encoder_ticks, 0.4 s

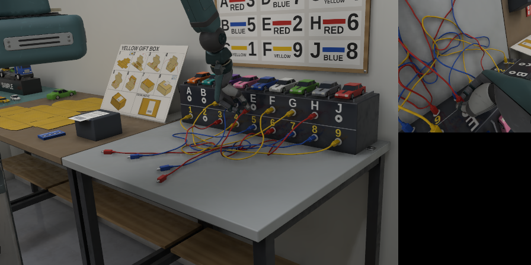R joints -21 67 86 6 -107, 640 183 95, 64 -37 -68, -26 72 -64, 0, tips 14 36 124, 16 58 126, 6 44 66. Torso joints 809. Base. Camera -28 -909 407, 41 87 -28, 89 -44 -7
1809,2807,3022,2112,833,0,14,36,124,16,58,126,6,44,66,809,0,0,2048

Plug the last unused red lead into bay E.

1811,2808,3001,2136,910,0,17,49,120,17,46,122,6,45,64,809,0,0,2048
